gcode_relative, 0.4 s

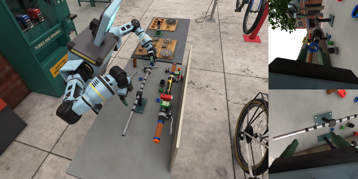R 429 -292 261, 14 18 -97, -1 98 18, 110. L 463 224 142, 25 -96 7, 26 -1 -96, 34. Base. Camera 696 -886 987, -25 65 -72, 95 30 -6

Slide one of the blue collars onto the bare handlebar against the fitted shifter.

T2 G91 G1 X-6.9 Y-12.6 Z-10.4 A0.0 B0.0 C0.0 S0.4
